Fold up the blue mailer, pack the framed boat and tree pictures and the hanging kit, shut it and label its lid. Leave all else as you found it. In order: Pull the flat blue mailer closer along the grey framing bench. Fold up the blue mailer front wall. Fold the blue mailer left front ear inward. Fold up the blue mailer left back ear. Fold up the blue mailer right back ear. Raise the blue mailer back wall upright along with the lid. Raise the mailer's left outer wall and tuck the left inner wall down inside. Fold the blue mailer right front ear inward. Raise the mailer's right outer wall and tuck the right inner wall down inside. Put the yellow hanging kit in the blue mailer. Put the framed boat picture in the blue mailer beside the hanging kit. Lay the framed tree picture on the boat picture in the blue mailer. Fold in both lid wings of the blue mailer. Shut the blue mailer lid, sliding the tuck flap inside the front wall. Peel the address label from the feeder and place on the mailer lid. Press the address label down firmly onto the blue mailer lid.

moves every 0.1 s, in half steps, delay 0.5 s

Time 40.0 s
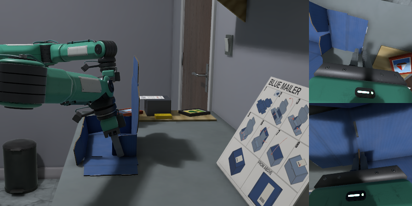C510 R473595542529595509489494599002e427527450 L455575642507598482489519598013e374531703

L502488476482500497500
R499524504498498499500 L505472474478496490500
R499524504490498499500 L505464472476494483500
R499524504485498500500 L508458463478492482500
R499524504485498500500 L509460459482492483500
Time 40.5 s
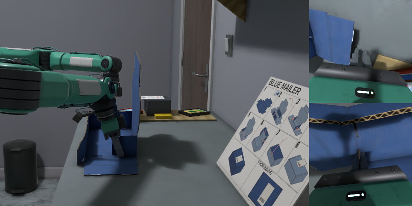C510 R473594542528595515489488599002e426529448 L455588643503596473489528595013e372535704

R499524502491498502500 L512460456486492484500
L511462459491492487500
L507478473496496493500
hold
hold
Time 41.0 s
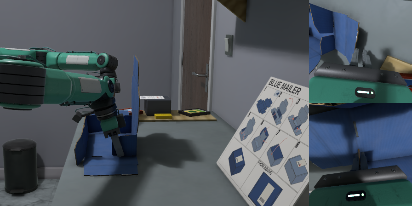C510 R473595542530595505489498599002e429526453 L456580636516588455489547588013e367536706

L501500498
L503498495499498498523
L516486479497494489500
L529476462494490482500
L536474450495488480500
